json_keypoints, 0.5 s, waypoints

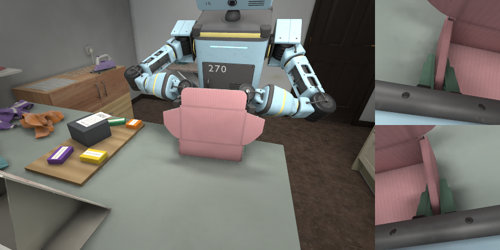R 520 -102 878, 57 6 -82, 12 -99 0, 9. L 501 123 877, 61 10 -79, 12 -99 -3, 10. Base. Camera 1114 113 1305, -83 -27 -49, -31 95 -1
{"right": {"points": [451.3, -109.9, 975.5, 518.4, -87.7, 877.5, 521.9, -116.6, 877.6]}, "left": {"points": [428.6, 111.1, 972.1, 503.2, 107.6, 877.0, 499.7, 137.5, 877.9]}, "base": [0.0, 0.0, 0.000]}

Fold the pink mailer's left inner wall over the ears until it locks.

{"right": {"points": [451.5, -110.8, 963.3, 518.0, -89.6, 864.7, 521.2, -117.0, 864.8]}, "left": {"points": [429.5, 103.1, 959.6, 507.5, 103.6, 862.5, 492.3, 167.8, 873.6]}, "base": [0.1, 0.1, 0.000]}
